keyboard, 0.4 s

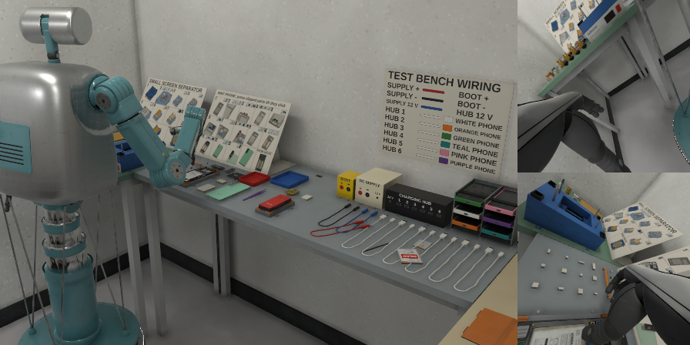R -272 679 1949, 2 100 -1, -23 1 97, 41, tips 15 4 124, 16 77 109, 6 44 75. L -931 823 1855, 0 100 0, -44 0 -90, 96, tips 15 12 123, 21 -106 124, 4 -106 125. Base. Camera 1543, 0 36 93, 100 1 0

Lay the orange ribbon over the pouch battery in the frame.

R> a4 w64 e31 j1 x22 thumb 1 15 -15 index 1 -11 0
